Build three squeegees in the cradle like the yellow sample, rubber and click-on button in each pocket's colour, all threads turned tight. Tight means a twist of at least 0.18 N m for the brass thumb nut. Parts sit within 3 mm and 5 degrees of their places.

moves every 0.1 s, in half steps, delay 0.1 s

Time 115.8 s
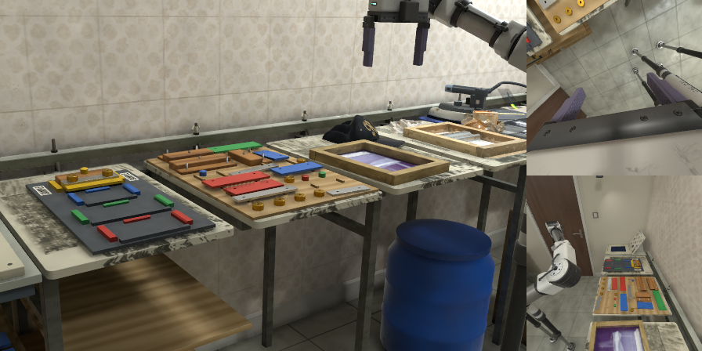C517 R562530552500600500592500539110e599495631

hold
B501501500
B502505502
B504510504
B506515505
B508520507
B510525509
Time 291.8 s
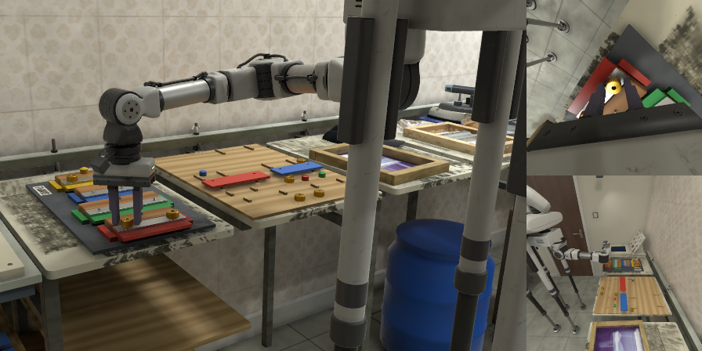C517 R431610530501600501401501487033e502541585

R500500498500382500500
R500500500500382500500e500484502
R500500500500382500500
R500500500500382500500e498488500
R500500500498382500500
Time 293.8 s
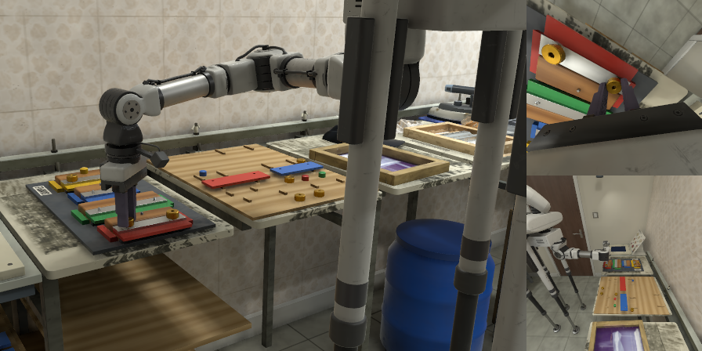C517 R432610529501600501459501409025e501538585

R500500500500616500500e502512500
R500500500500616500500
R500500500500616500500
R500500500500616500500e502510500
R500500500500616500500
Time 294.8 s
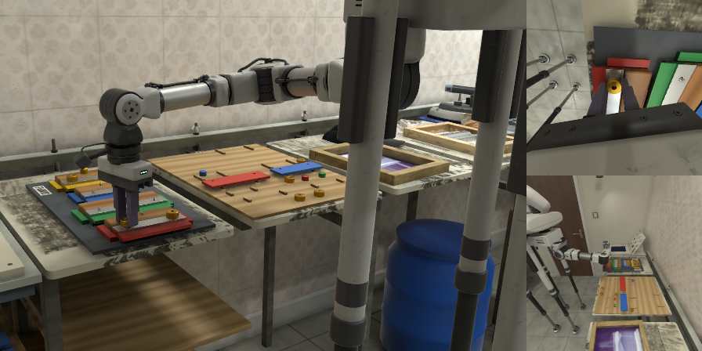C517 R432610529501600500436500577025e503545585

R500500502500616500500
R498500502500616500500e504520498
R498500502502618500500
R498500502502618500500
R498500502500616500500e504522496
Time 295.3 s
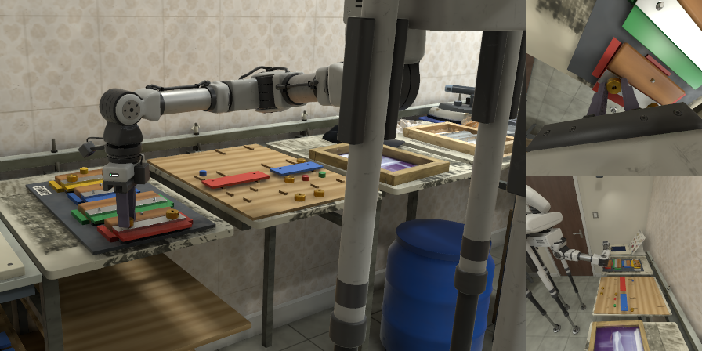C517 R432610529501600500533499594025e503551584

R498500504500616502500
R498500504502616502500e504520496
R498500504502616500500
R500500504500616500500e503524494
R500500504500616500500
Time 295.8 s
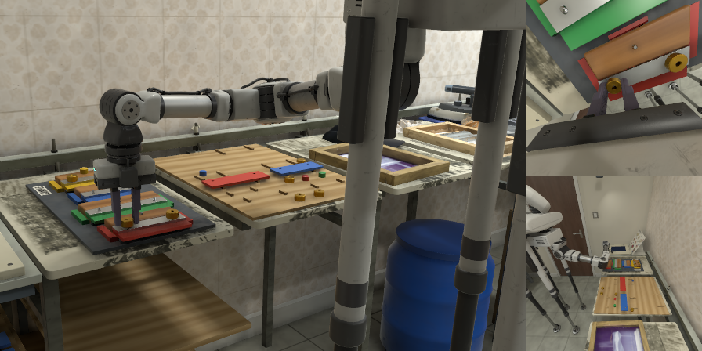C517 R432610529501600500597499522025e504557583

R500500504502616500500e503526492
R500500504502610500510
R500500504502578500508
R500500504502532500500
R500500502500468500500e499484506
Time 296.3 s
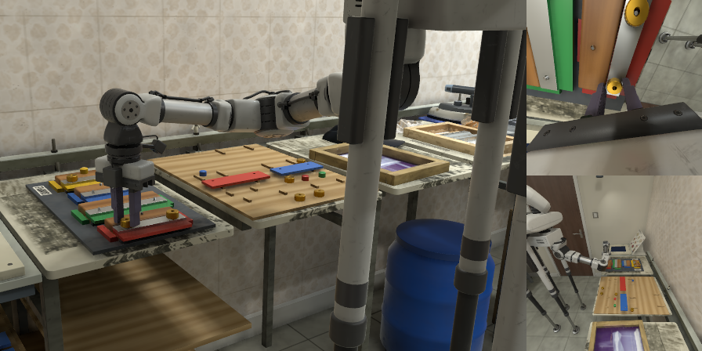C517 R432610529501600501588500452035e505563581

R500500500500414500500
R500498500500388500500
R500500500500382500500e497470510
R500500500500382500500
R500500500500382500500e495468508
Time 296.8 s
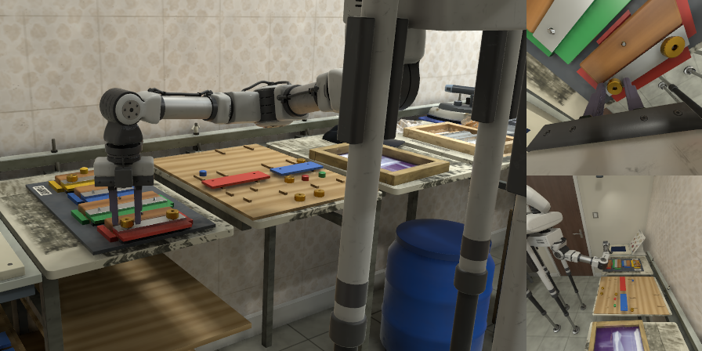C517 R432610530501600501593499536033e504556583

R500500498500382500500
R500500500500382500500e494472503
R500500500500382498500
R500500500500382500500e496474504
R500500498500382500500
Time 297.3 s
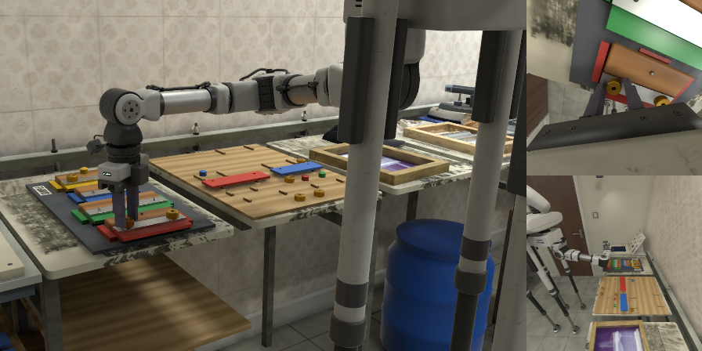C517 R431610529501600501516499599033e503549585

R500500500500382500500
R500500500500382500500e496480502
R500500500500382500500
R500500500500382500500e496476502
R500500500500382500500
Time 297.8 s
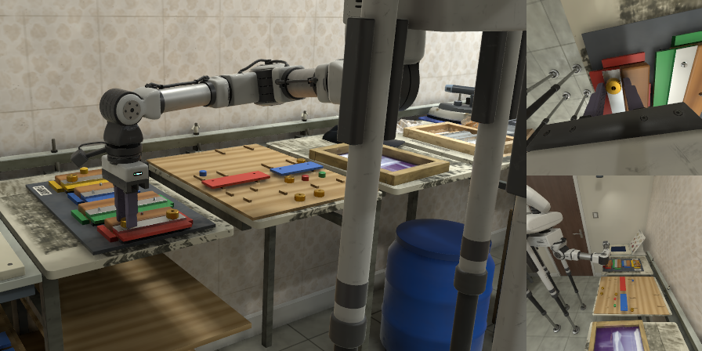C517 R431610529500600500423500564033e503544585

R500500500500382500500
R502500498500382500500e496484500
R500500500500382500500
R500500500500382500500e496482500
R500500500500382500500
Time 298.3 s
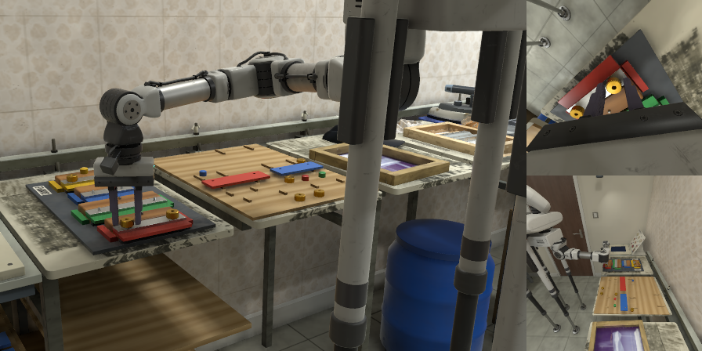C517 R432610529501600500406501467033e502540586

R500500500500382500500e496482500
R500500500500382500500
R500500500500382500500
R500500498500382500500e498486500
R500500500500382500500
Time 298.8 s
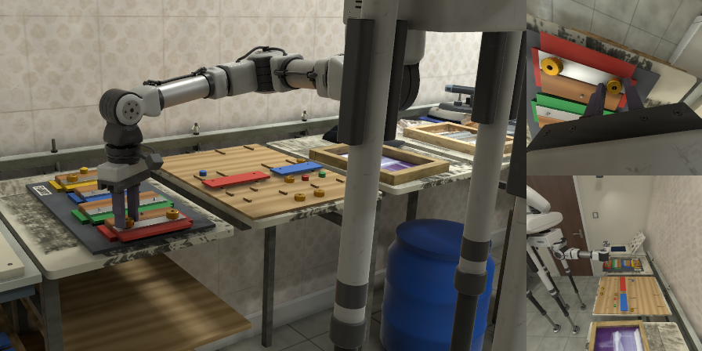C517 R432610529501600501491501400033e501537585

R500498500500382500500
R500500500500390500500e500494500
R500500500500428500500
hold
hold
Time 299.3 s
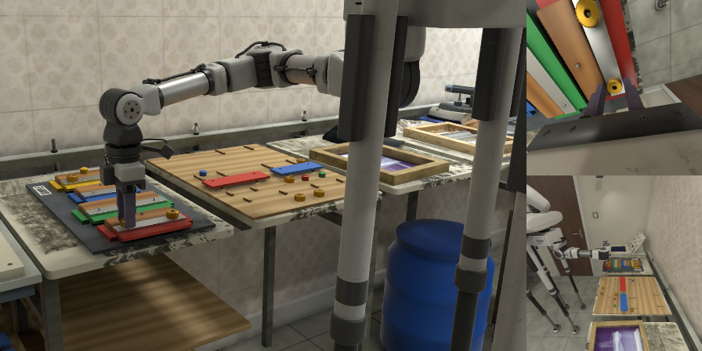C517 R432610529501600501551500414033e501535585

hold
R500500500500506500467
R500500500500518500500
R500500500500554500500e500504500
R500500500500590500500
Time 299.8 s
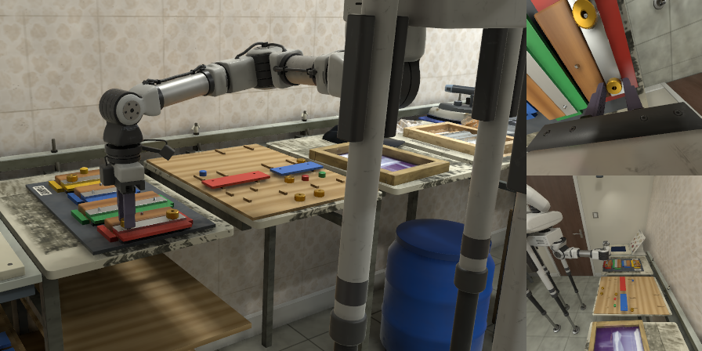C517 R432610529501600501536500407025e501536585

R500500500500610500500e500504500
R500500500500614500500
R500500500500616500500
R500500500500616500500e502512500
R500500500500616500500
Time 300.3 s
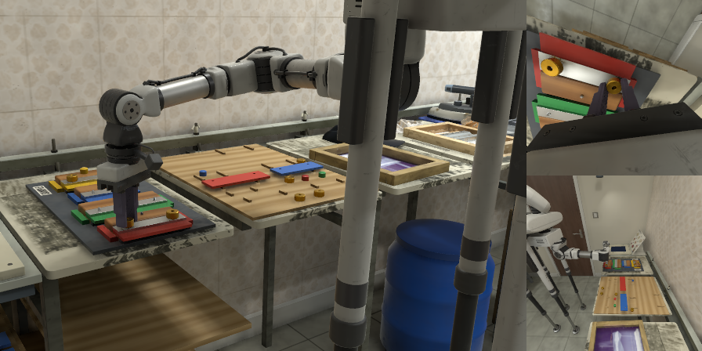C517 R432610529501600500442501419024e502539585

R500500500500616500500e502508500
R500500500500616500500
R500500500500616500500
R500500500500616500500e502512500
R500500500500616500500
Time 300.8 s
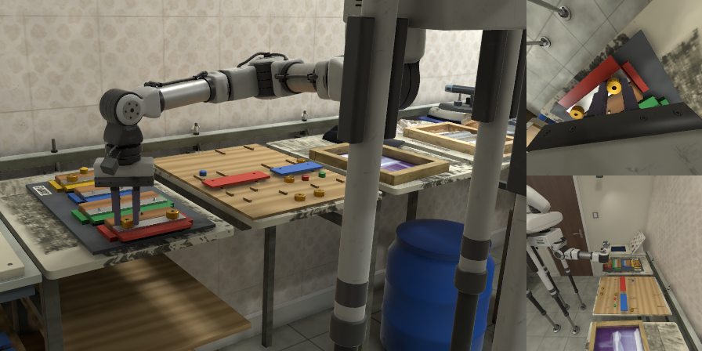C517 R432610529501600500400501507024e502542586

R500500500500616500500
R500500500500616500500e502516498
R500500500500616500500
R498500502500616500500
R498500502500618500500e502518498
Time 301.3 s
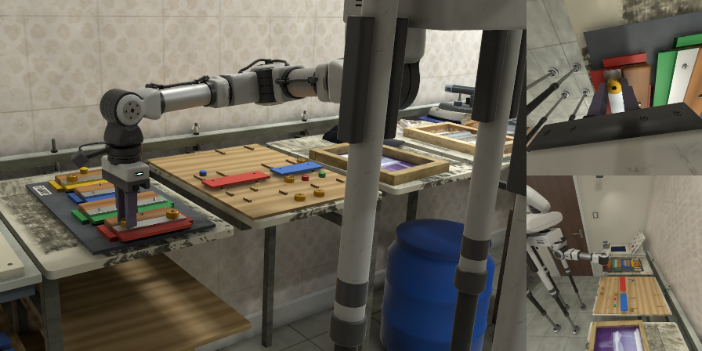C517 R432610529501600500462500593024e503547585

R498500502500618500500
R498500502500616500500e502516498
R498500502500616500500
R498500502500616500500e502520496
R498500502500616500500
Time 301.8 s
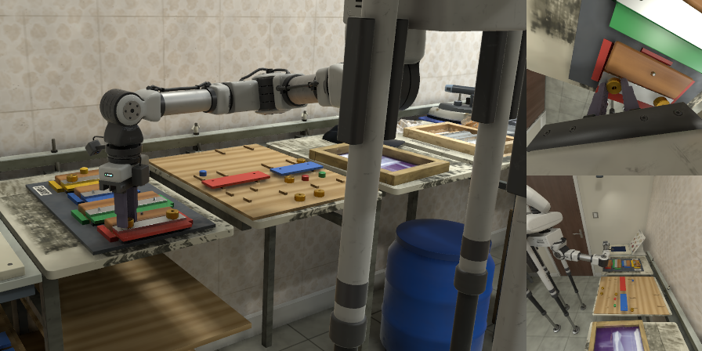C517 R432610529501600500551499586024e504552584

R498500502500616500500e504522496
R500500504500616500500
R500500504500616500500e503524494
R500500504500616500500
R498500504500618500500e503526492
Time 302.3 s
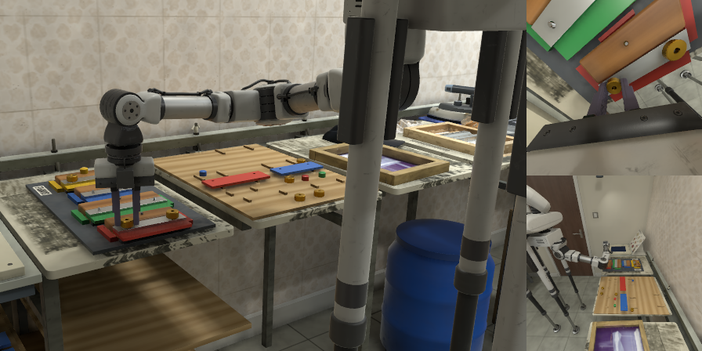C517 R432610529501600500600499502024e504558583

R498500504500610500510
R500500504502576500509
hold
R500500504500468500500
R500500500500416500500e497472510
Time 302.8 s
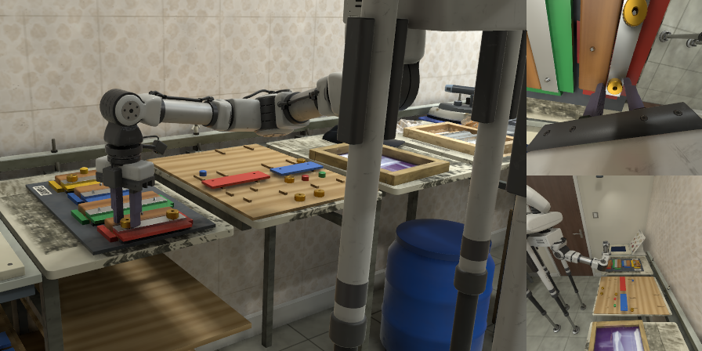C517 R432610530501600501591500458033e505562582

R500500498500388500500
R500498500500382500500e493466507
R500500500500380500500
R500500500500382500500e497470508
R500500498500382500500
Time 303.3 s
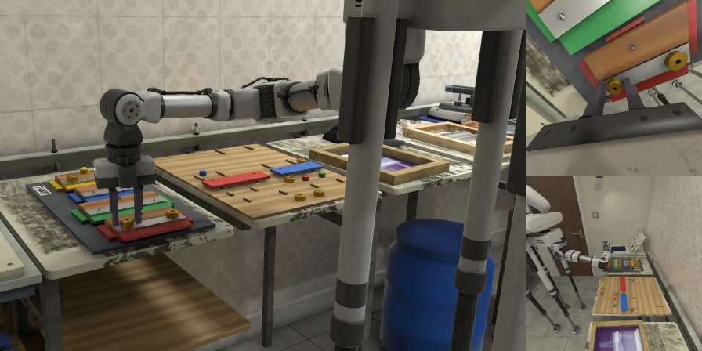C517 R432610530500600501584499555033e504554584

R500500500500382500500e494472503
R500500500500382500500
R500500500500382500500e498478504
R500500500500382500500
R500500500500382500500e498476504
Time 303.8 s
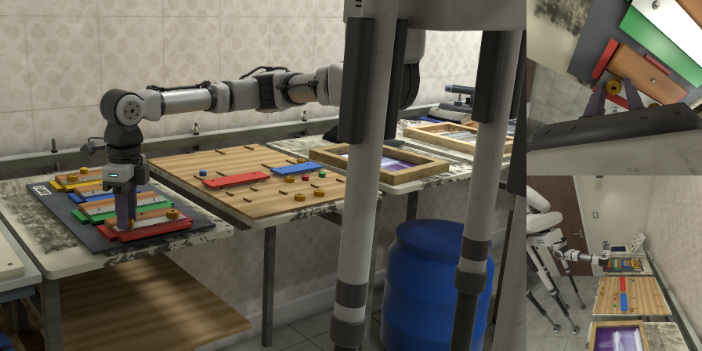C517 R431610529500600500485500599033e503548585

R500500498500382498500
R500500500500382498500e494474501
R500500500500382500500
R500500500500382500500
R500500498500382500500e496484500
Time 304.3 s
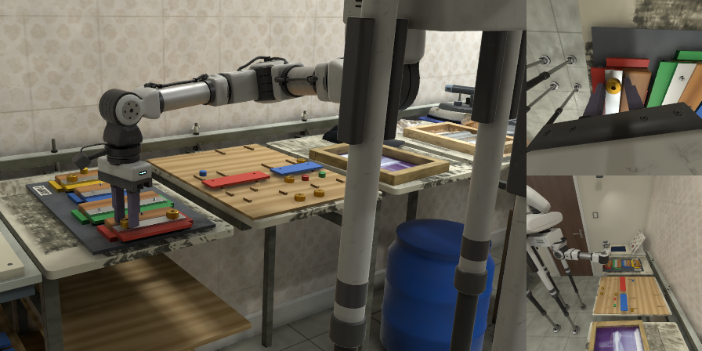C517 R432610529501600501407501538033e502543585

R500500500500382500500
R500500500500382500500e496482500
R500500500500382500500
R500500500500382500500e496482500
R500500500500382500500
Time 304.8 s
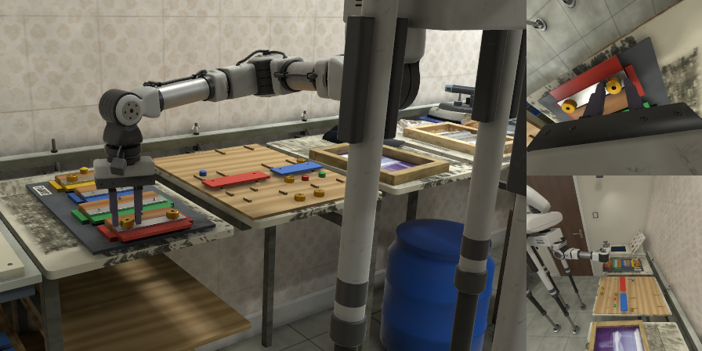C517 R431610529501600501414501448033e502539585

R500500500500382500500
R500500498498382500500e498488500
R500500500498382500500
R500500500500382500500
R500500500500382500500e498486500
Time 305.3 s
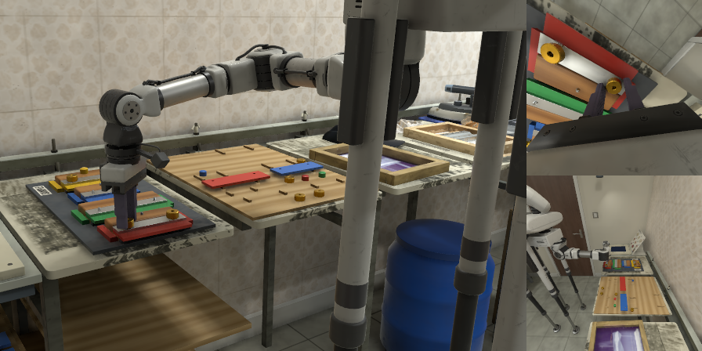C517 R432610529501600501511501401033e501537585

R500500500500390500500
R500498500500428500500
hold
R500500500
hold
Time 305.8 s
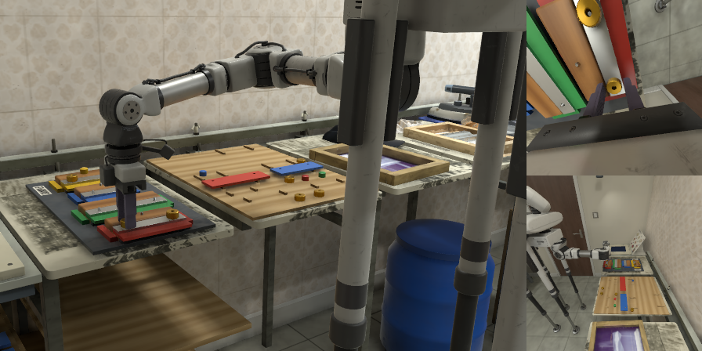C517 R432610529501600501551500414033e501535585

R500500500500502500467
R500500500500506500500
R500500500500516500500
R500500500500552500500
R500500500500590500500e504504502
R500500500500612500500
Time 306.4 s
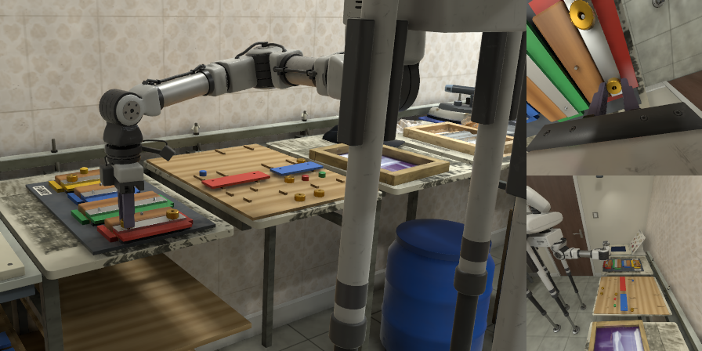C517 R432610529501600501528500404025e501536585

R500500500500616500500e502508500
R500500500500616500500
R500500500500616500500e502510500
R500500500500616500500
R500500500500616500500e498508498
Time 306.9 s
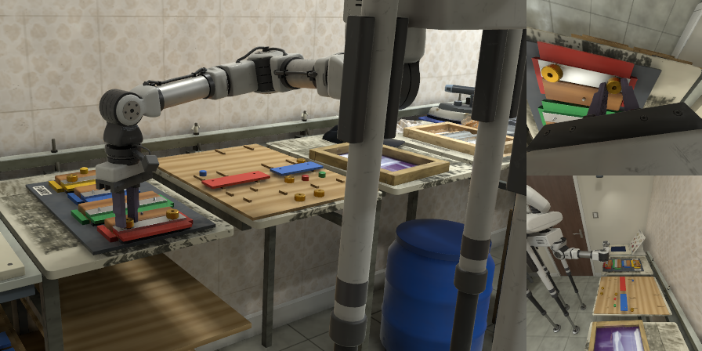C517 R432610529501600500434501425024e502539586

R500500500500616500500
R500500500500616500500
R500500500500616500500e500514498
R500500500500616500500
R500500500500616500500e498508498
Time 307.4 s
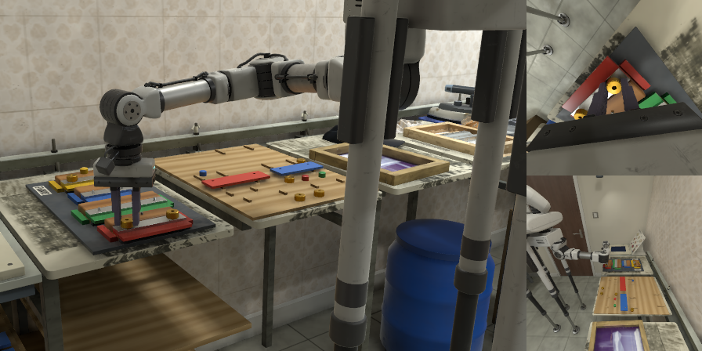C517 R432610529501600500401501517024e502542586

R498500500500616500500
R498500500500616500500
R498500502500616500500e502518498
R500500502500616500500
R500500502500616500500
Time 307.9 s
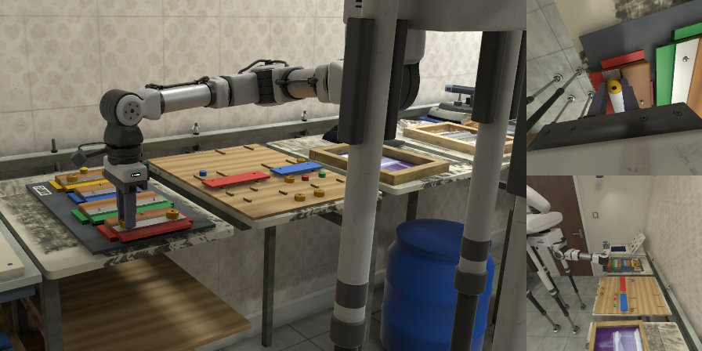C517 R432610529501600500462500593024e503547585

R500500502500618500500e502520496
R500500502500618500500
R498500502500616500500e504518498
R498500502500616500500
R500500502500616500500e502520496
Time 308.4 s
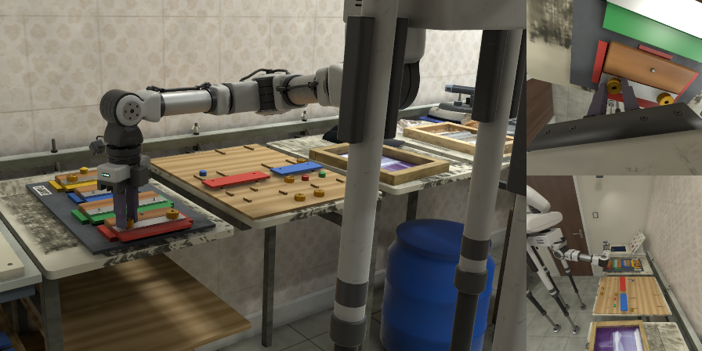C517 R432610529501600500559499580024e504552584

R500500504500612500500
R500500500500468500500
hold
hold
hold
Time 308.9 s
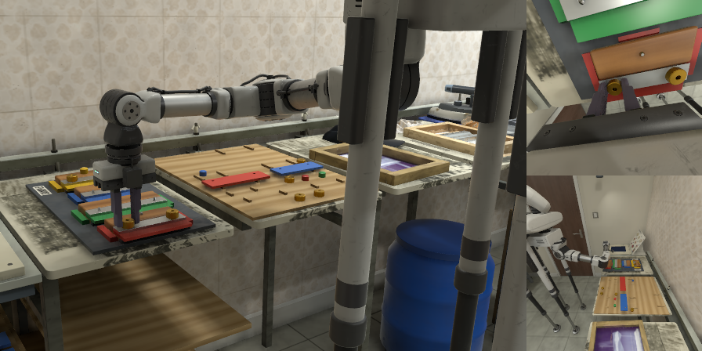C517 R432610529501600500572499569025e504553584

hold
R500500500500516500500
R500500500500532500500
R500500500500534500500
R500500498500526500500e500500500
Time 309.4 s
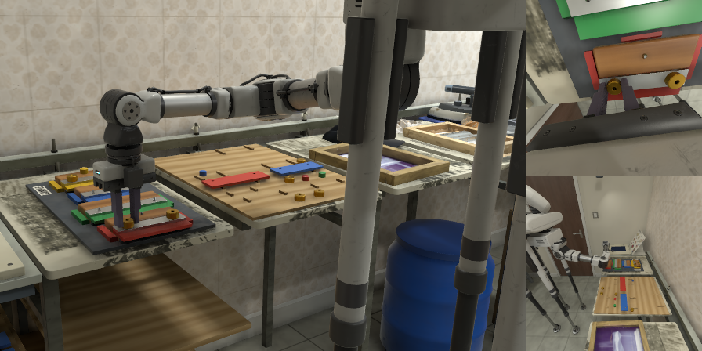C517 R432610529501600501580499560025e504554584

R500500498500516500500
hold
hold
R500500500498502500510
R500500500498502500508
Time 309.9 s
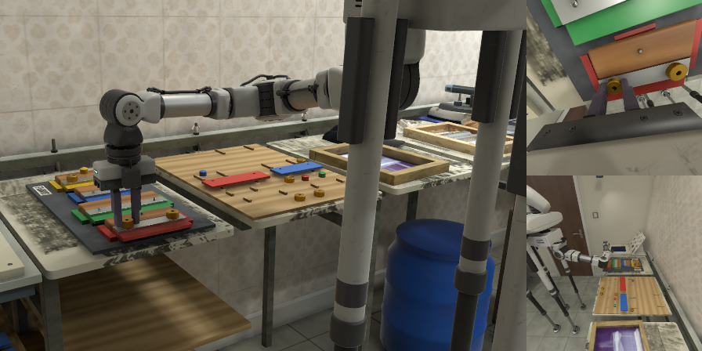C517 R432610529501600501585499553025e504554584

R500500500500502500500
hold
hold
hold
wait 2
R500482500
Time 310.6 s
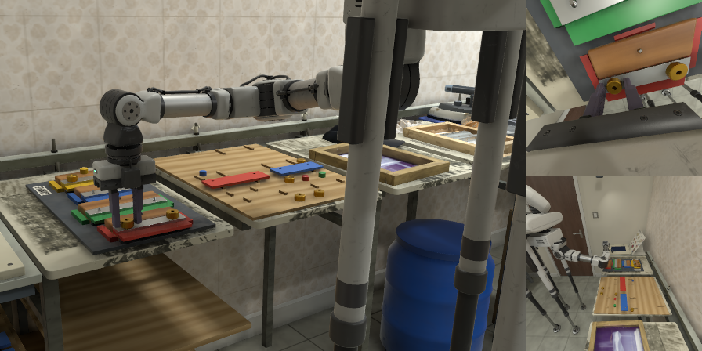C517 R432610529501600501585499553033e504554584

R504462500500498500506
R517452510500492500500
R536454524500484500500
R558466543500474500500e558478535
R576478555500466500500e584482542
